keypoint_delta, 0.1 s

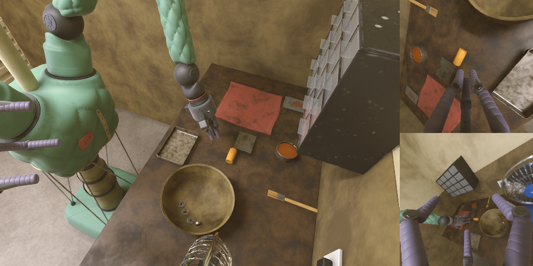R -226 289 209, 98 7 18, 18 12 -98, 102. L 68 654 516, 40 88 -25, -81 21 -55, 14. Camera 767, 2 78 62, 100 -2 0

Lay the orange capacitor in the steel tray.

R500500500500500500500500500 L506500493514500512509498517
